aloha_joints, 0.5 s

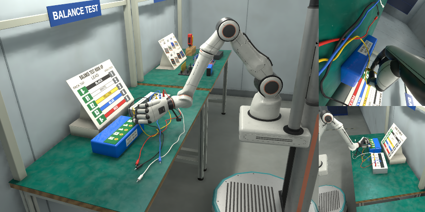R joints -12 32 124 -6 -69 -54, 735 200 105, 98 -8 -20, 8 100 1, 0, tips 24 54 154, 26 78 157, 9 64 89, -14 61 79, -31 59 72. Torso joints 467. Base. Camera 229 1411 756, 26 -87 -42, -96 -26 -5
[-0.204, 0.555, 2.158, -0.106, -1.197, -0.936, 0.00, 0.024, 0.054, 0.154, 0.026, 0.078, 0.157, 0.009, 0.064, 0.089, -0.014, 0.061, 0.079, -0.031, 0.059, 0.072, 0.467, 0.000, 0.000, 0.000]

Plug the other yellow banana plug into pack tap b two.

[-0.205, 0.583, 2.154, -0.092, -1.216, -0.940, 0.00, 0.027, 0.071, 0.145, 0.030, 0.061, 0.146, 0.009, 0.064, 0.089, -0.015, 0.062, 0.079, -0.030, 0.059, 0.073, 0.466, 0.000, 0.000, 0.000]
